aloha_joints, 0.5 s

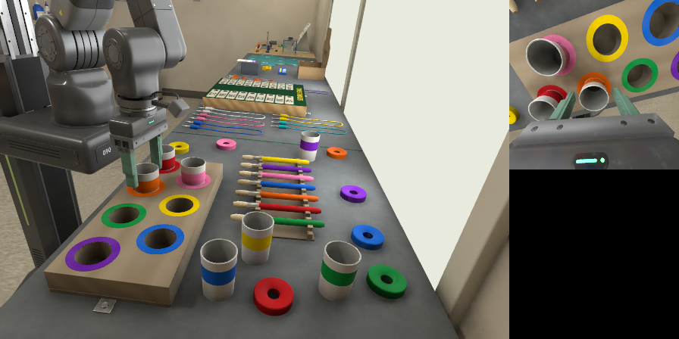R joints 18 37 120 0 23 -19, 339 -160 77, 0 0 -100, 0 -100 0, 72. Torso joints 458. Camera 693 -635 382, -23 86 -46, 95 30 7
[0.319, 0.645, 2.091, 0.006, 0.406, -0.324, 0.65, 0.458]

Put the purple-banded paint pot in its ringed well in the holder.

[0.224, 0.531, 2.063, 0.004, 0.549, -0.228, 0.65, 0.458]
